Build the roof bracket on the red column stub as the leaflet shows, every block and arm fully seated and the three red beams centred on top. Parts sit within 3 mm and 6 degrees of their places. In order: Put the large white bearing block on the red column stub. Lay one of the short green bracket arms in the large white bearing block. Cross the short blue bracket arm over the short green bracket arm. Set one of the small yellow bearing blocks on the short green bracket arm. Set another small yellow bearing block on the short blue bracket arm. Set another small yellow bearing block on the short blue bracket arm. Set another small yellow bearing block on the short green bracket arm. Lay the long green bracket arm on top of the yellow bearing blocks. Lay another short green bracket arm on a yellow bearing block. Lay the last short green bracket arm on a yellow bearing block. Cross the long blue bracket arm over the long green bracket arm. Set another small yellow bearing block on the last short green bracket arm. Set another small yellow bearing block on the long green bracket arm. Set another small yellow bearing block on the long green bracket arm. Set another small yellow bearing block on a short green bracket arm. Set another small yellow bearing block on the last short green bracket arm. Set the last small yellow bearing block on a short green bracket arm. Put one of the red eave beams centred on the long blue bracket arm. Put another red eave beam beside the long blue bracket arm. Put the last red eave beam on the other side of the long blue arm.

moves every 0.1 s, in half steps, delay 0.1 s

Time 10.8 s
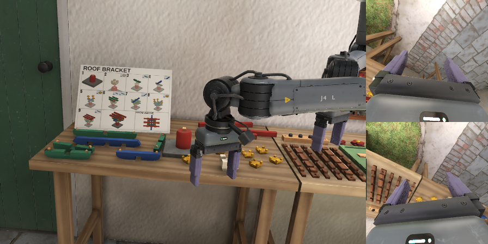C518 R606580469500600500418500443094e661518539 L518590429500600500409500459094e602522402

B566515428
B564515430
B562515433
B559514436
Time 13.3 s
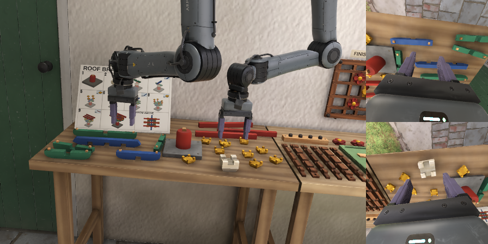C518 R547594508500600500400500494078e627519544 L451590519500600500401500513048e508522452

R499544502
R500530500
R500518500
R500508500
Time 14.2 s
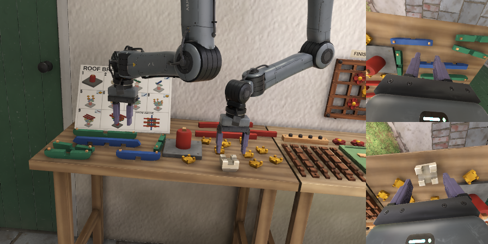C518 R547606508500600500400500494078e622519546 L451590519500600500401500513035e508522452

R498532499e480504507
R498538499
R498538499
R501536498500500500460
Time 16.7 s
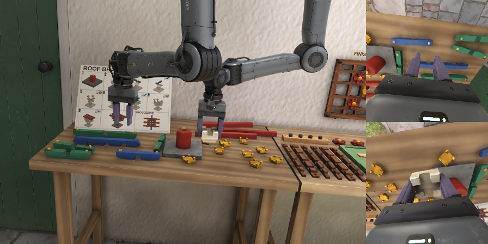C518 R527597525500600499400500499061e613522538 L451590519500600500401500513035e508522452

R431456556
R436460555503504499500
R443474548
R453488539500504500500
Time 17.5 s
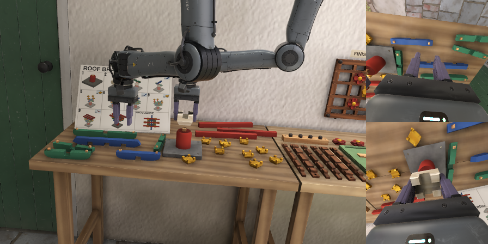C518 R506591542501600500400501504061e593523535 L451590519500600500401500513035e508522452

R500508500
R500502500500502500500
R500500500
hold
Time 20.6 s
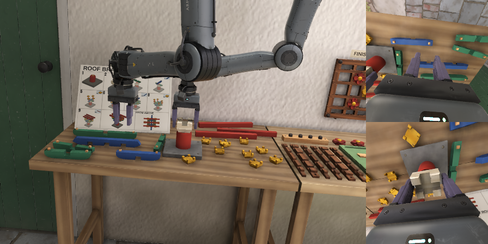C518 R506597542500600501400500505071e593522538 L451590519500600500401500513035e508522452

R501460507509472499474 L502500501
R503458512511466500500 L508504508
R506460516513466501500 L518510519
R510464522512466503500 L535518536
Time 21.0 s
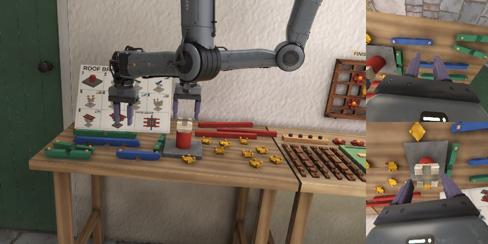C518 R507588544499600506401500487071e594522539 L451590520500600500401500513035e508522452

R512470529510464502500 L550524551
R513478536510464502500 L561528562
R514486539511466505500e520494539 L565532568
R517494542510466506500e524492551 L566534571
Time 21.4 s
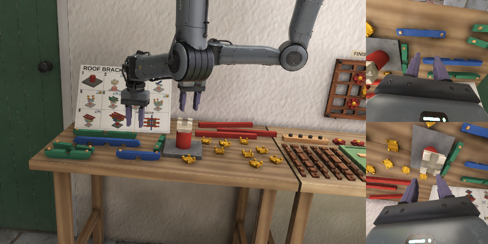C518 R509581549494599514408500461045e599522543 L462595531500600500401500513035e503522452

R517500542508466506500e529486560 L566532571
R516504539508466506500e533478572 L561528562
R514506539508466508500e533470586 L554526553
R514510539508466508500e533462592 L542522544
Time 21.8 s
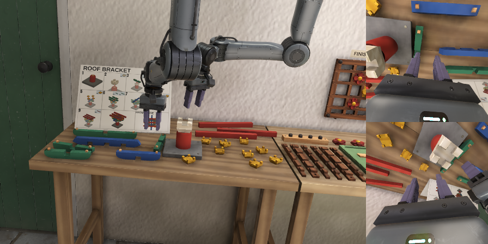C518 R513580559485597519422500438045e605519557 L476603545500600500401500513035e497523461

R517512537508464508500e533454587 L530518532
R515512537507464509500 L516516518
R515510537506466511500 L508514506
R515510537504466510500 L502508501
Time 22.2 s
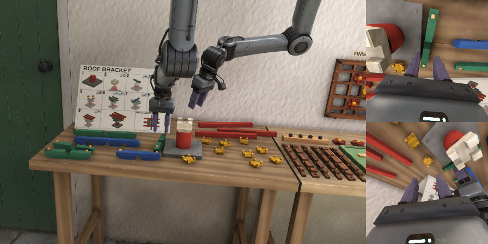C518 R516583567474594519442501419045e613509576 L483607553500600500401500513035e497523468

R516510535504464510500
R514510534504464510500
R514512534503466512500
R514512534502466512500
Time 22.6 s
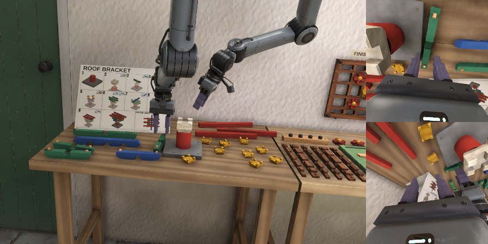C518 R520585575462591514466500406045e620500586 L484608553500600500401500513035e497523468

R516512535502466512500
R516510535502466512500
R515510530500466511500
R511506524501474509500
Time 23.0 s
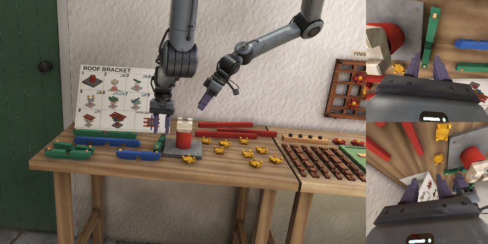C518 R523588583451587504492500400045e626494590 L484608553500600500401500513035e497523468

R509504515500484506500
R505504504499492502500
hold
hold
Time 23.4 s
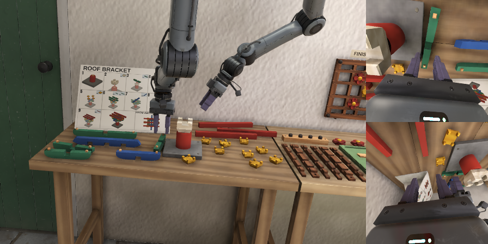C518 R526589586447585497506500400045e628491592 L484608553500600500401500513035e497523468

R500500500
L499502502
L499512502
L501522503
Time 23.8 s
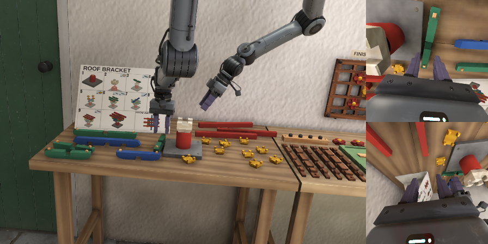C518 R525589586447585497506500400045e628491592 L483609553500600500401500513035e497523469

L502534501
L502540501500500500465
L500530500
L500518500
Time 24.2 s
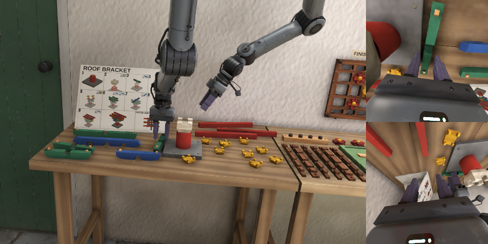C518 R525589586447585497506500400045e628491592 L484616553500600500401500513035e496523472

L500510500
hold
hold
L500490500
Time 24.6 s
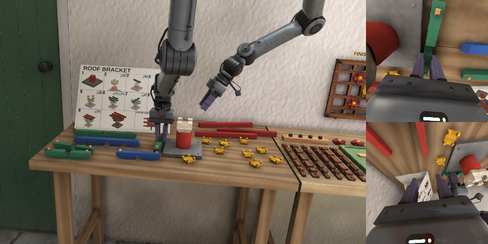C518 R525589586447585497506500400045e628491592 L484618553500600500401500513019e496523473

L500474500500502500500
L500460500500514500500
L501450498500528500500
L500446500500534500500
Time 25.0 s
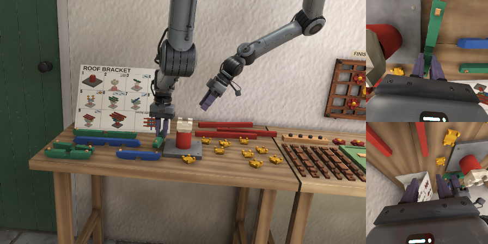C518 R525589586447585497506500400045e628491592 L484611553500600500402500520019e496523470

L500446500500536500500
L500448500500536500500
L501448498500536500500
L503446499498536499500
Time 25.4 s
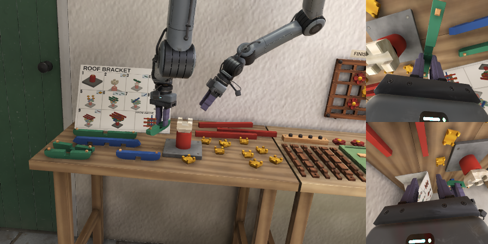C518 R525589586447585497506500400045e628491592 L484599553500600500411500547019e495523466

L508448497498536499500
L512450497500536500500
L518452494500536500500
L523454492500536500500
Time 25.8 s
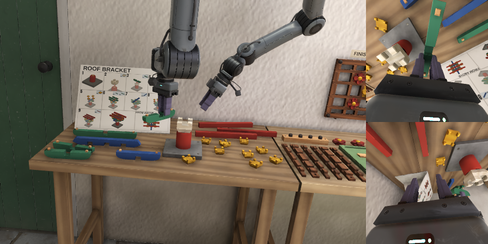C518 R525589586447585497506500400045e628491592 L486587552500600500428500570019e497523464

L529458488500536500500
L534464486498534499500
L541472485498534499500
L547480485500536500500
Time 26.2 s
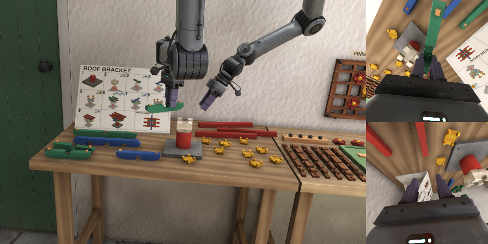C518 R525589586447585497506500400045e628491592 L493578549500600500450500586019e503523462

L549488482500536500500
L547492481500536500500
L549496482500536500500
L549504482500536500500
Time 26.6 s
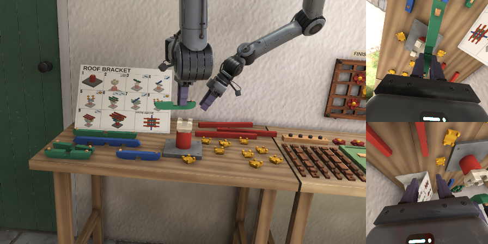C518 R525589586447585497506500400045e628491592 L504576545500600500476500597019e506523459

L546512484500534500500
L533526488498530499500
L520536493498526499500
L510530498501514498500
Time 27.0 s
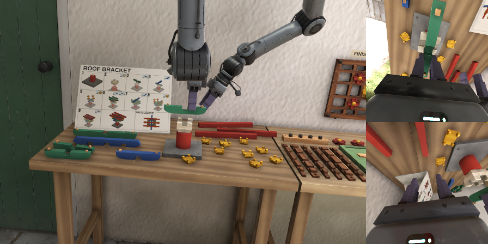C518 R525589586447585497506500400045e628491592 L512580542500600499501501600019e504523456

L501520498
L500510500
L499502502500500500500
hold
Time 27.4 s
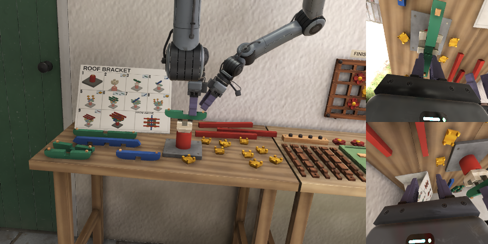C518 R525589586447585497506500400045e628491592 L513584542500600500505500600019e500523457

hold
hold
L500500500
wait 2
L500502500
L500504500
L500506500
L498508499
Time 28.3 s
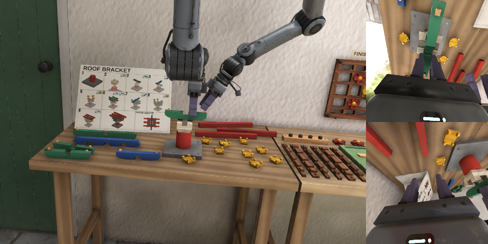C518 R525589586447585497506500400045e628491592 L513584542500600500505500600019e500523457

L498510499
L500510500
L502510501502500501500
L502512501
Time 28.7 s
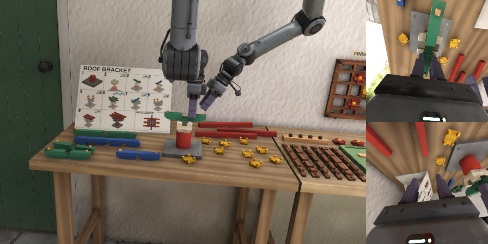C518 R525589586447585497506500400045e628491592 L513586542500600500505500600019e498523457

L498510499
L500510500
L500508500
hold
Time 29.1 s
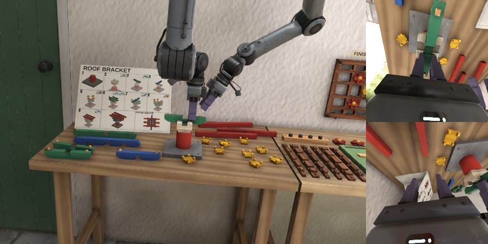C518 R525589586447585497506500400045e628491592 L513589542500600500505500600019e495523457

hold
hold
L500500500500500500516
hold
hold
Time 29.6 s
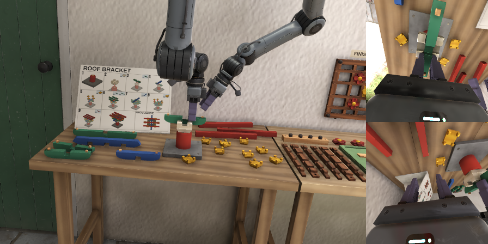C518 R525589586447585497506500400045e628491592 L513589542500600500505500600019e495523458

hold
hold
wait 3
L500488500
L498474499
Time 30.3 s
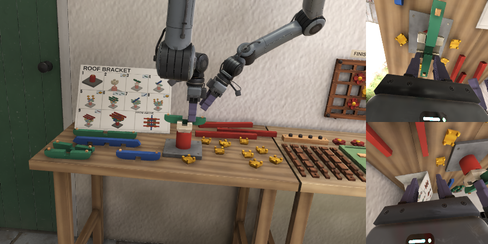C518 R525589586447585497506500400045e628491592 L513589542500600500505500600035e495523458

L486464492
L466462483
L439478470500498500500
L417496461500496500500
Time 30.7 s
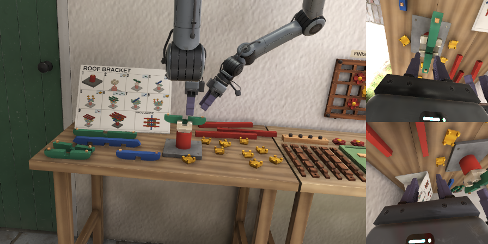C518 R525589586447585497506500400045e628491592 L509582540500600501505499600035e502522454

L408510457
L408524457499498502500
L409536458499498502500
L411544458500496500500
